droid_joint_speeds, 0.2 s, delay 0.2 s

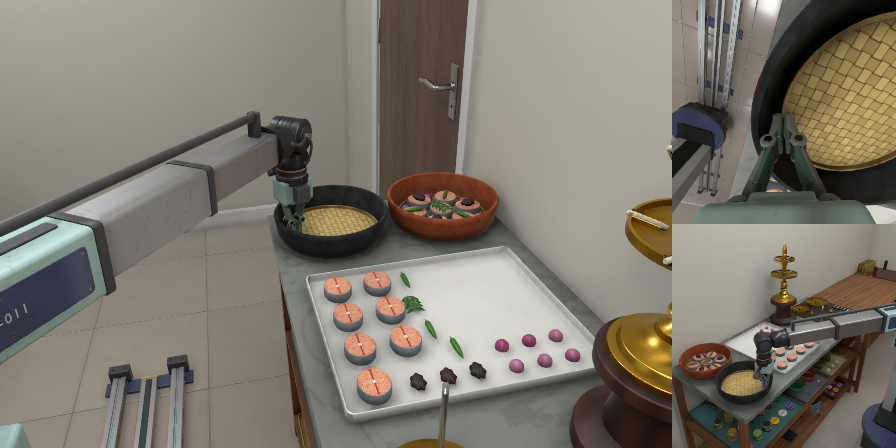R joints 36 86 206 190 1 -88 -59, 736 -499 41, -1 3 -100, 39 -92 -3, 1. Torso joints 613. Base. Camera -326 -384 647, 86 -17 -48, -21 -98 -3

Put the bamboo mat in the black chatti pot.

[0.00, 0.00, 0.000, 0.000, 0.00, 0.00, 0.00, 0.96, 0.000, 0.000, 0.000, 0.00]
